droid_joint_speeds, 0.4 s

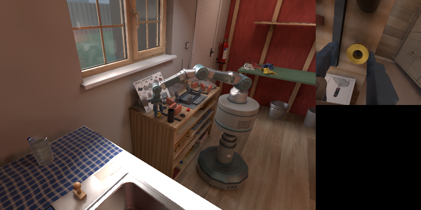R joints -96 69 46 0 65 46, -48 752 38, 0 1 -100, -76 65 0, 72. Torso joints 170. Base. Camera -1305 830 822, 88 -6 -48, -7 -100 1

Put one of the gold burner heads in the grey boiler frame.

[0.00, 0.01, 0.01, 0.00, -0.02, 0.00, 0.20, 0.000, 0.000, 0.000, 0.000]
